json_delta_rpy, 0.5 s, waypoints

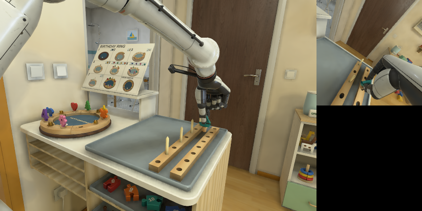R 766 -192 106, 7 -1 -100, 100 -6 7, 0, tips 21 52 176, 23 79 178, 9 62 94, -14 58 83, -30 58 75. Base. Camera 53 -385 326, 84 49 -24, 51 -86 4

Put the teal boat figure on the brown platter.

{"arm": {"position": {"x": -54.9, "y": 103.8, "z": 19.5}, "rotation": {"roll": 0.0, "pitch": 0.2, "yaw": 0.1}, "thumb": {"thumb_x": 1.0, "thumb_y": 9.5, "thumb_z": -2.8}, "index": {"index_x": 1.0, "index_y": -9.0, "index_z": -3.0}, "middle": {"middle_x": 0.0, "middle_y": 0.5, "middle_z": -4.1}, "ring": {"ring_x": -0.8, "ring_y": 1.7, "ring_z": -3.0}, "little": {"little_x": -0.1, "little_y": 1.2, "little_z": -2.9}}, "base": {"forward": 0.1, "left": 0.1, "turn_left": 0.0}}
